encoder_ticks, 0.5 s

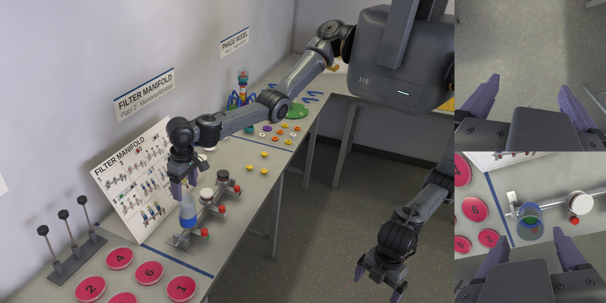R joints 55 1 -4 45 22 -100 50, 692 -266 217, 0 0 -100, -94 -34 0, 71. L joints 1 1 2 100 6 -102 -8, 438 275 61, 0 0 -100, 0 -100 0, 94. Torso joints 524. Base. Camera 1116 437 904, -54 -63 -56, -76 65 0
2670,2057,2001,2557,2299,913,2620,71,2062,2061,2072,3188,2112,893,1960,94,524,0,0,2048

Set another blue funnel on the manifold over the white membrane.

2675,2060,1995,2566,2302,896,2621,71,2062,2061,2072,3187,2112,894,1960,94,524,0,0,2048
